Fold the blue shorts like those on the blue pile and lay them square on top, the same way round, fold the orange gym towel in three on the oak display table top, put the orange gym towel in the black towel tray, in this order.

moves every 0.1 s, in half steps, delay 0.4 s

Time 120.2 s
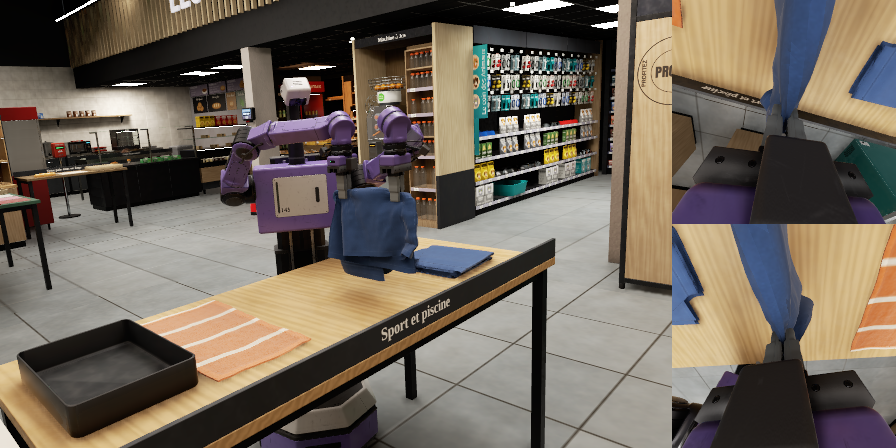C512 R503564651500600501437500423007e426518684 L540564621500600499563501578010e561530700

hold
hold
hold
hold
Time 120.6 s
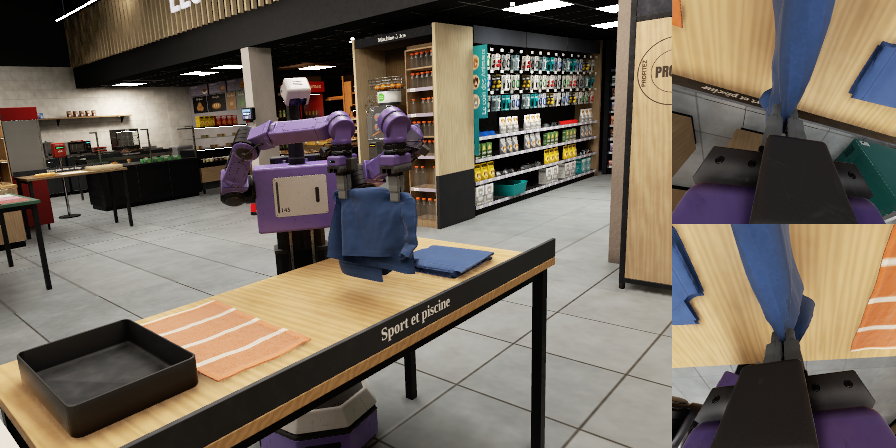C512 R503564651500600501437500423007e426518684 L540564621500600499563501578010e561530700

hold
hold
hold
hold
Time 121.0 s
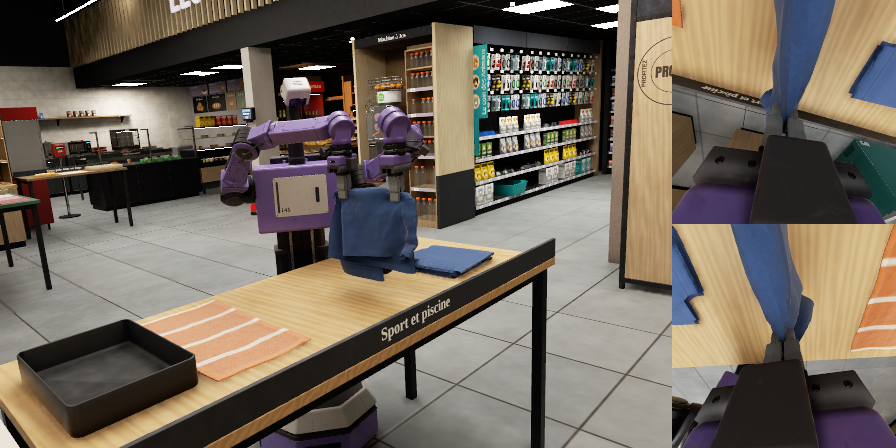C512 R503564651500600501437500423007e426518684 L540564621500600499563501578010e561530700

hold
hold
Le503508497
Le507524489
